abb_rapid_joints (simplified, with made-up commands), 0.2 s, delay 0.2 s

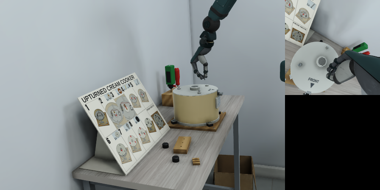R joints 73 24 117 21 0, 214 -440 213, -9 30 -95, 28 -91 -32, 2, tips 15 37 124, 23 54 125, 6 55 125. Torso joints 720. Base. Camera 1092 635 499, -44 -86 -25, -87 48 -10
MoveAbsJ [72.5,23.9,117.1,20.5,0.4], v10, fine, tool0;
g_MoveTo 2.1;
Set_thumb [15.3,37.4,123.6];
Set_index [23.4,54.2,125.5];
Set_middle [6.2,54.8,124.8];
Set_torso [719.7];
Set_base [0.0,0.0,0.0];

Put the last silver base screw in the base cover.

MoveAbsJ [77.0,28.4,113.3,21.3,-0.4], v100, fine, tool0;
g_MoveTo 0.0;
Set_thumb [15.4,38.7,123.2];
Set_index [23.7,52.5,124.6];
Set_middle [6.2,54.7,124.6];
